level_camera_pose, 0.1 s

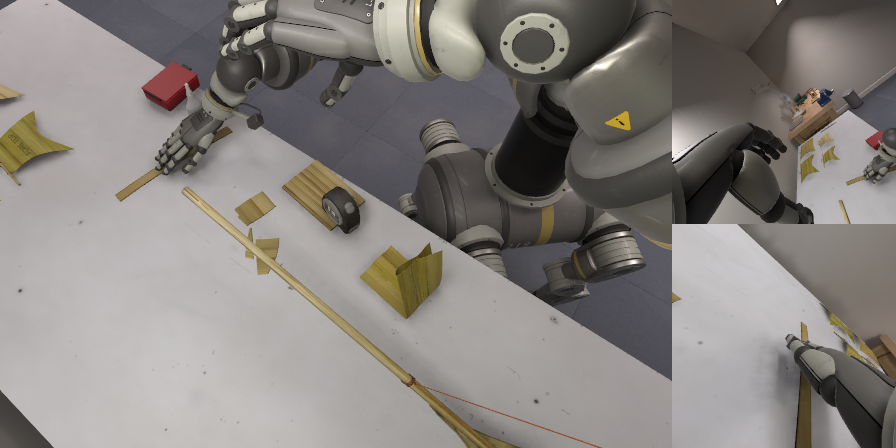R -247 728 553, -5 100 1, -87 -3 -49, 25, tips 47 87 62, 22 121 81, 4 129 86, -15 122 81, -33 100 76. L -34 259 292, -41 89 20, 80 45 -39, 66, tips 12 0 104, 18 -79 105, 4 -78 106, -11 -79 102, -23 -80 90. Camera 1466, 1 87 49, 100 -1 0
R438682388495600501413497451025t500500500i500500500m500500500r500500500l500500500 L492565323459589520580545461066t500500500i500500500m500500500r500500500l500500500

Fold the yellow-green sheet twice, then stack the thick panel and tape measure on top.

R434683386498600503413499451010i500499500m500492509l500503495 L491565323459589520580545461066
